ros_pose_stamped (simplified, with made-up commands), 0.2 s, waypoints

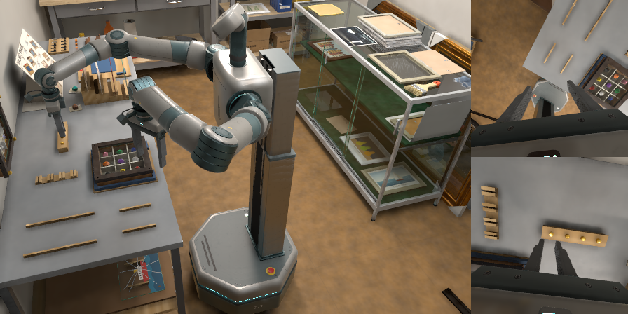R 767 -256 93, -1 1 -100, 1 -100 -1, 28. L 436 266 283, 0 0 -100, 64 -77 0, 90. Base. Camera 503 1409 1190, -24 -74 -63, -96 29 2
right_pose: {position: {x: 0.7674, y: -0.2556, z: 0.0927}, orientation: {x: -1.000, y: -0.006, z: 0.007, w: 0.005}}
right_gripper: {position: 0.0279}
left_pose: {position: {x: 0.4361, y: 0.2659, z: 0.2830}, orientation: {x: -0.940, y: -0.341, z: -0.002, w: 0.001}}
left_gripper: {position: 0.0898}
base: {forward: 0.0000, left: 0.0000, turn_left: 0.000}

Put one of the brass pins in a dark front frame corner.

right_pose: {position: {x: 0.7817, y: -0.2608, z: 0.0756}, orientation: {x: -1.000, y: -0.006, z: -0.004, w: 0.005}}
left_pose: {position: {x: 0.4359, y: 0.2657, z: 0.2831}, orientation: {x: -0.940, y: -0.342, z: 0.001, w: 0.002}}
base: {forward: -0.0002, left: -0.0003, turn_left: -0.001}
